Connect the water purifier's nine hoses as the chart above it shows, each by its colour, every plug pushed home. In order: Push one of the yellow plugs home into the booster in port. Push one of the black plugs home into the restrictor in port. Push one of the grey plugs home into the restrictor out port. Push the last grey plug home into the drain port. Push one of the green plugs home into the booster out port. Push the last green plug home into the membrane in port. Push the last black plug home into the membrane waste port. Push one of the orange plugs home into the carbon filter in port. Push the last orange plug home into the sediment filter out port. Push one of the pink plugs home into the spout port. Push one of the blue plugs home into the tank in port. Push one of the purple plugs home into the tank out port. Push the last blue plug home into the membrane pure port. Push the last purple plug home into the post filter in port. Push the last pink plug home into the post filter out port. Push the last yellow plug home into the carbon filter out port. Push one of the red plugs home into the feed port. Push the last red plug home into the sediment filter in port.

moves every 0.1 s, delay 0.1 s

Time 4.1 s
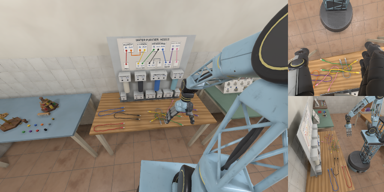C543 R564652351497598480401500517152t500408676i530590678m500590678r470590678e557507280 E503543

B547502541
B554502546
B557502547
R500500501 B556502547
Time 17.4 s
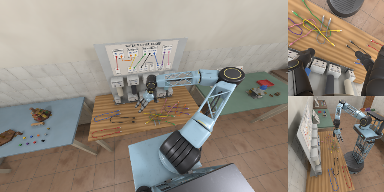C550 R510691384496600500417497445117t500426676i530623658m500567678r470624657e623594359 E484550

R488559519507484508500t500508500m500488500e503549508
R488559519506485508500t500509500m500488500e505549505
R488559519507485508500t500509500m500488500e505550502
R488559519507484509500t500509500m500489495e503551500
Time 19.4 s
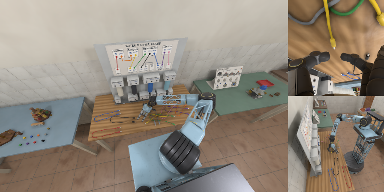C550 R498762406463593506467493406025t500472657i530622660m500521659r470624657e622651363 E484550

R512513499500489500500t500502501i500503497m500502501
R509514499500492499500t500502500i500503497e500502500
R506513499500495499500i500503497e499505500
R503513500i500503497e498507500
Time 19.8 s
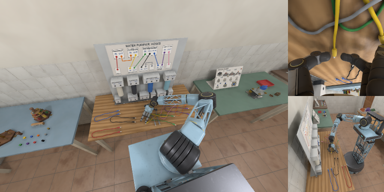C550 R503767405463593501480493402025t500474658i530619662m500522660r470624657e622650363 E484550

R501513500500499500500i500506494e497508500
R500508500i500507494
R501504499i500507494
Ri500506494
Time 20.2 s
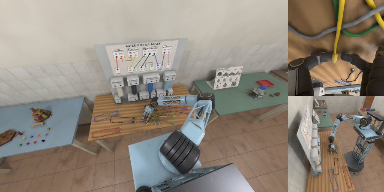C550 R503771406462593500482493402024t500475657i530621660m500523660r470624657e621652363 E484550

Rt500500502
Ri500502498
Ri500504496
Rt500499502i500503497m500499500
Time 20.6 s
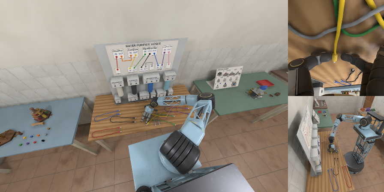C550 R503771405463593501482494402024t500475657i530622659m500523660r470624657e621652363 E484550

Rt500503501i500502498m500496500
Rt500504501m500495500
Rm500495500
Rt500503501m500495500
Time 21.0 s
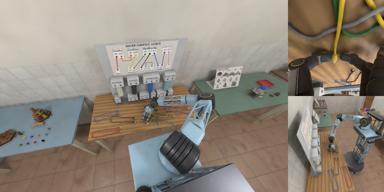C550 R503771405463593501482494402018t500478657i530622659m500519660r470624657e621652363 E484550

R500503499t500502501m500495500
Rt500502501m500495500
Rt500503501m500495500
Rt500499501m500499499
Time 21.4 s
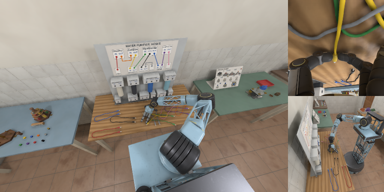C550 R503771406463593501482494402011t500479657i530622659m500514660r470624657e621652363 E484550

Rt500506498i500500499m500488493r500498502
Rt500512494i500496503m500479486r500494505
Rt500516491i500493506m500474482r500492506
Ri500491507m500476483r500492506
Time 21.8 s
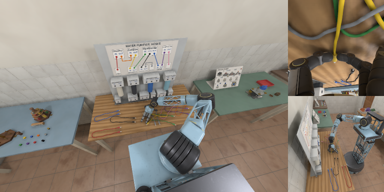C550 R503771405463593500482493402008t500480656i530620661m500511659r470621660e621652363 E484550

Rt500517491i500491507m500474483r500492506
Ri500490508r500492505
Ri500492506r500492505
Ri500491507m500473482r500492505
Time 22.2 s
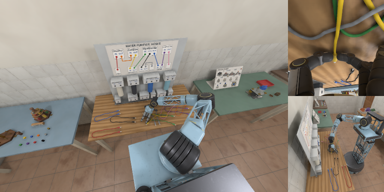C550 R503771405463593499482492402007t500481657i530618663m500512660r470610668e621652363 E484550

Ri500490507r500492505
R501496500r500492505
R502486500t500517490r500491504e506491497
R504477501i500492505m500474481r500494503e509487495
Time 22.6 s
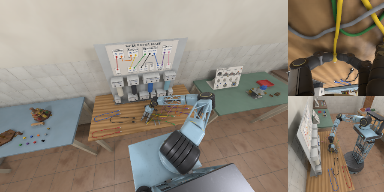C550 R504769405463593499482492402007t500481657i530612667m500511660r470601673e621651363 E484550

R506474499501501500500t500515491i500492505m500476483r500495502e511483494
R507474499t500512494i500492505m500481488r500493503e511481494
R509475499501501500500t500509496i500492505m500486492r500493503e512482492
R511476499501502500500t500508496m500488492r500496502e512482491
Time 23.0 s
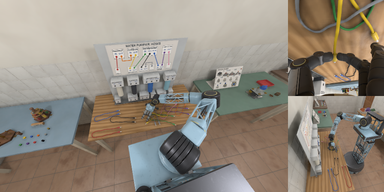C550 R506758405463593501481493402007t500481657i530603673m500511660r470593677e625644361 E484550

R511476498500502500500i500499500r500501500e513482490
R514475498500503500500i500501499e514480488
R517473498500503500500e516479485
R523467497501504500500i500499500r500502499
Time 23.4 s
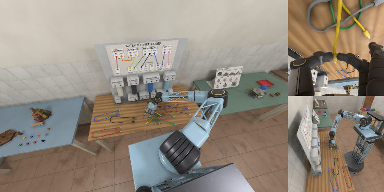C550 R512747404463593504477494403007t500481657i530600674m500511660r470593677e631636356 E484550

R528461496501505500500t500509495m500486491e523469474
R531458495501505499500t500511494i500497501m500483489e524467469
R532457496501506499500t500513493i500497501m500480487e522467467
R533458496501506500500t500514491i500497501m500478485e522466463
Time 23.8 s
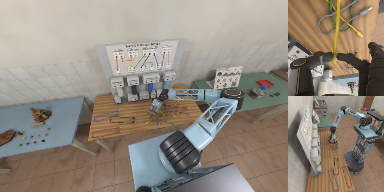C550 R524730402464593508469497405007t500481657i530598675m500511660r470594677e640623345 E484550

R534457496501506500500t500516490m500475483e519465462
R535458498501506499500t500517489m500474481e517467462
R535461500500506498500i500499500e513468464
R534464503500506498500t500518489m500472481e510472467
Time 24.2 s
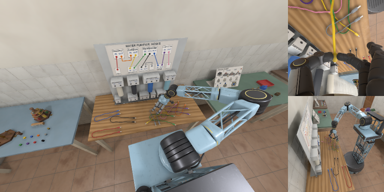C550 R540711400466593514460499408007t500481657i530595676m500512660r470594677e649608328 E484550

R533468504500506498500e507476471
R533471506499507498500e505478475
R534474508498507498500e503481478
R534475510498506497500e502482481
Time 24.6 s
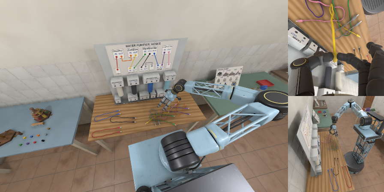C550 R555698402470594516451500413006t500482657i530594676m500511661r470594677e652597315 E484550

R535476510498507497500e500484484
R535476510499507497500e499482484
R535476510499507497500t500516490i500499501m500475483r500499500e498484486
R534476510498507497500t500513493i500496502m500480487r500496501e498484488
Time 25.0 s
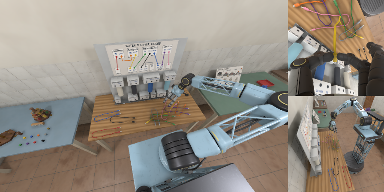C550 R570687406476595517442500418006t500482657i530594676m500511661r470594677e653589306 E484550

R534477511498507497500t500510495m500484491e497485490
R535476511498507497500t500509495i500498501m500486492r500498501e496485492
R535475510498507497500i500501500r500501500e496485492
R533474510498506497500i500502499r500502499e496486493
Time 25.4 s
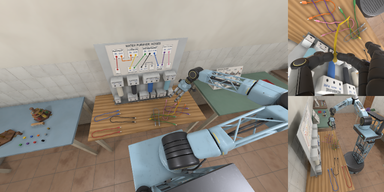C550 R586676410481597516434500425006t500482658i530591678m500511661r470591677e652583301 E484550

R533474510498506498500i500502499r500502499e496487494
R533473510498506498500i500502499m500485492r500502499e497488493
R532472510499506498500t500510495m500484491e496488495
R531472510499506498500t500512493m500481488r500502500e496488496
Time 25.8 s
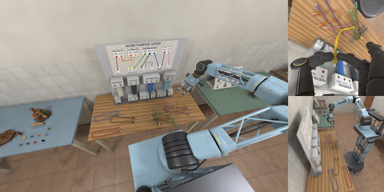C550 R600664414485598515428499431006t500482658i530593677m500511661r470593677e650578297 E484550

R531471510499506499500t500514492m500479486e496489497
R531471510499506499500t500515491m500476484e495489498
R531471510499506499500t500517489m500474481e495490500
R530470510499506499500t500518488m500472480e495490501
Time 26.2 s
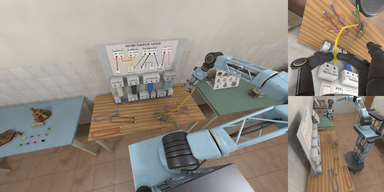C550 R614651419487598515422499438006t500482658i530594677m500511661r470595677e649573296 E484550

R530470510499506498500e495491502
R530471509500505498500e494491504
R530471510500505499500e494491505
R528472509499506499500e494491506
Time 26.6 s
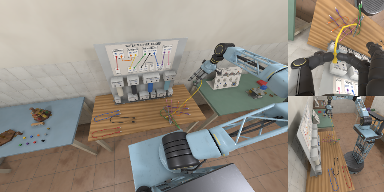C550 R627638422489598516417500445006t500482658i530594677m500511661r470595677e647570297 E484550

R524476508499505499500
R515485505500503499500
R506494502
hold
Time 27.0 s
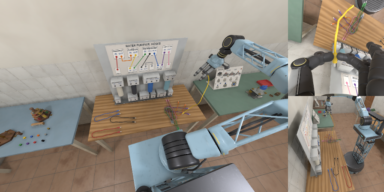C550 R636630425490598516413499450006t500482658i530594677m500511661r470595677e645567299 E484550

Rt500514491i500498501m500477485r500498500
Rt500511493i500495502m500482489r500496501
Rt500508495i500496501m500486492
Ri500499500r500499500
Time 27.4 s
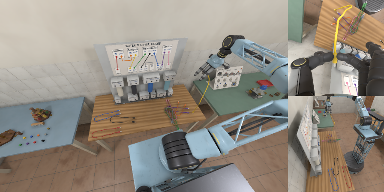C550 R636630425491598516413500450006t500482658i530591678m500511661r470592677e645567299 E484550

Ri500503499r500501500
hold
Rt500509495i500503499r500502499
hold
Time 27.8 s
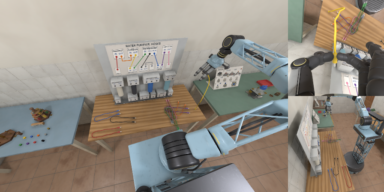C550 R636630425491598516413500450006t500482658i530593677m500511661r470593677e645567299 E484550

hold
hold
hold
hold
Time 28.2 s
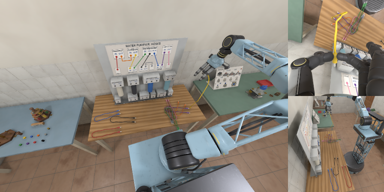C550 R636630425491598516413500450006t500482658i530594677m500511661r470593676e645567299 E484550

hold
hold
hold
hold
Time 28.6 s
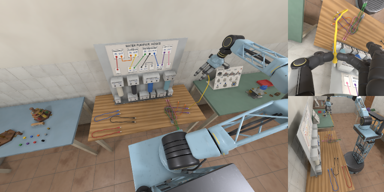C550 R636630425491598516413500450006t500482658i530594677m500511661r470593676e645567299 E484550

hold
hold
hold
hold
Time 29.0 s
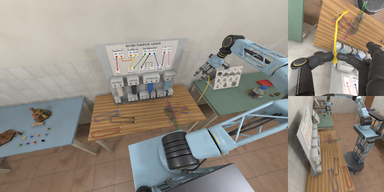C550 R636630425491598516413500450006t500482658i530594677m500511661r470593676e645567299 E484550

hold
hold
hold
hold
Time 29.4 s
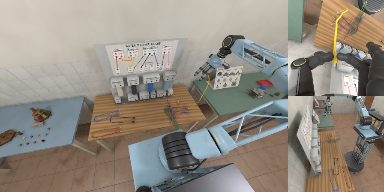C550 R636630425491598516413500450006t500482658i530594677m500511661r470593676e645567299 E484550

hold
hold
hold
hold
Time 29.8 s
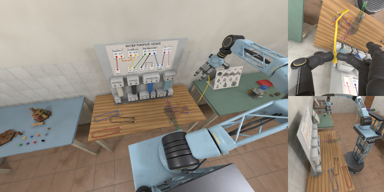C550 R636630425491598516413500450006t500482658i530594677m500511661r470593676e645567299 E484550

R492492498
R484484497
R479478496
R478477496e493488499
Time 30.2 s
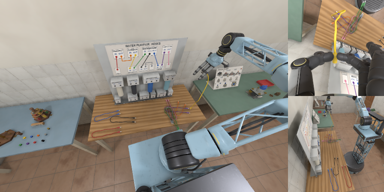C550 R632625425491598516413500450006t500482658i530594677m500511661r470593676e643564299 E484550

R477476496499500500500
R475476495
R472474495
R470473494
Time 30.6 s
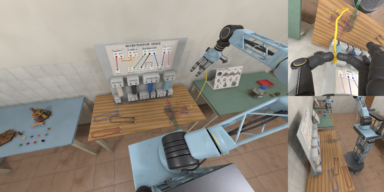C550 R621615423491598515413500450006t500482658i530594677m500511661r470594676e639558298 E484550

R466477494e489485498
R461482494500501500500t500510494m500485492r500501500e489486499
R455488494500502500500t500509494m500487492e488485500
R450493493500503501500t500511493i500501500m500484490
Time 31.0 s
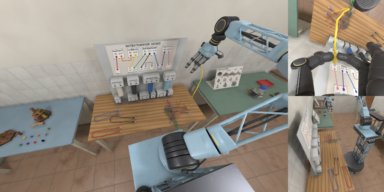C550 R605606420492598516413501451006t500482658i530594677m500511661r470594676e634550297 E484550

R447497493500503501500t500512492m500481488
R444499492499503501500t500514491m500479486
R440499492499503501500t500516490m500476484e482484507
R439499492500503500500t500517489m500474482e481484508
